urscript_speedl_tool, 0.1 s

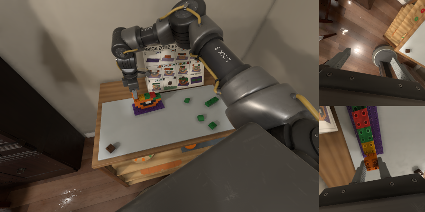R -135 478 485, 0 100 0, 32 0 -95, 31. L -573 239 106, 0 100 0, 87 0 50, 110. Base. Head -30 50. Camera 614, 0 77 64, 100 0 0

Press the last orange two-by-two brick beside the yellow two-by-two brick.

speedl(in_tool([0.008, 0.001, 0.049, 0.00, 0.00, 0.00]), a=5) # right
rq_move(255) # right
speedl(in_tool([0.000, 0.000, 0.000, 0.00, 0.00, 0.00]), a=5) # left
rq_move(0) # left
set_base([0.000, 0.000, 0.00])
set_head([0.00, 0.00])
